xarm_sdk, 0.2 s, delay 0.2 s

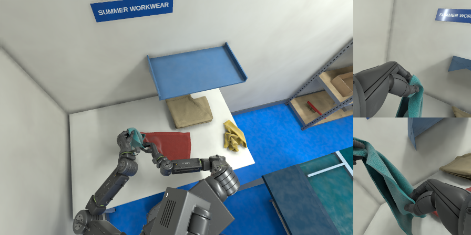R 490 -39 165, 71 64 -28, 68 -74 2, 0, tips 14 31 105, 23 41 105, 4 42 106, -10 38 102, -23 75 92. L 529 -22 334, 44 -74 -51, -90 -37 -24, 0, tips 14 -34 105, 19 -46 107, 4 -43 108, -10 -38 102, -23 -40 92. Base. Camera 119 49 1214, 35 -32 -88, -59 -80 6
right.set_servo_cartesian([490.4, -39.1, 164.8, 175.9, -73.5, 46.6])
right.set_gripper_position(0)
right.move_thumb(14.5, 30.7, 105.2)
right.move_index(22.8, 41.1, 105.2)
right.move_middle(4.4, 41.9, 105.8)
right.move_ring(-10.2, 38.3, 102.4)
right.move_little(-23.3, 74.6, 91.9)
left.set_servo_cartesian([529.4, -21.6, 333.6, -155.4, -55.6, -88.1])
left.set_gripper_position(0)
left.move_thumb(13.5, -33.8, 105.0)
left.move_index(19.2, -45.7, 106.6)
left.move_middle(4.4, -42.6, 107.6)
left.move_ring(-10.4, -38.3, 102.1)
left.move_little(-22.8, -39.8, 91.9)
base.move(0.0, 0.0, 0.0)

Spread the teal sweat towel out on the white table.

right.set_servo_cartesian([494.6, -58.0, 184.1, 148.2, -63.7, 75.1])
right.move_thumb(15.1, 52.4, 95.9)
right.move_index(15.9, 29.9, 99.7)
right.move_middle(4.3, 35.5, 102.5)
right.move_little(-23.3, 74.9, 92.1)
left.set_servo_cartesian([543.1, -1.5, 331.5, -162.6, -58.2, -79.9])
left.move_thumb(14.6, -51.6, 97.6)
left.move_index(16.7, -31.6, 100.7)
left.move_middle(4.0, -34.3, 103.3)
left.move_ring(-10.4, -39.0, 102.1)
left.move_little(-22.6, -40.5, 91.9)
base.move(0.0, -0.2, 0.0)
